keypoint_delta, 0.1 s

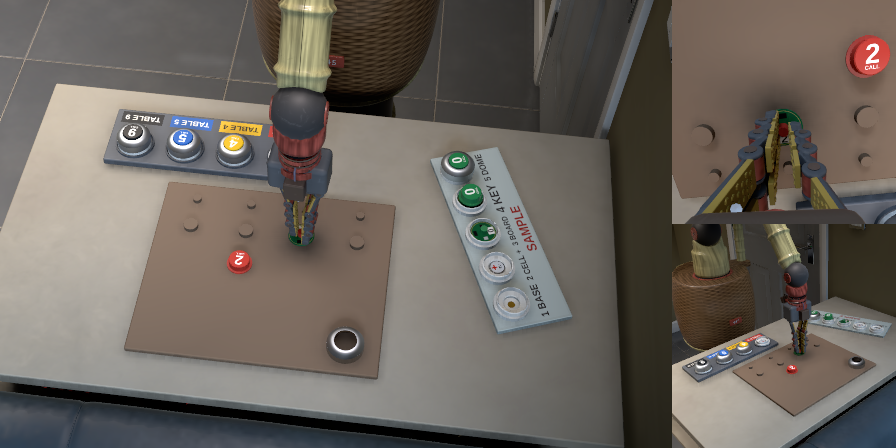R -27 1382 1016, 0 100 1, -98 0 19, 9. Base. Camera 1426, 2 80 59, 100 -2 0

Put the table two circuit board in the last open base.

R500494500491501501508501498 B500500500
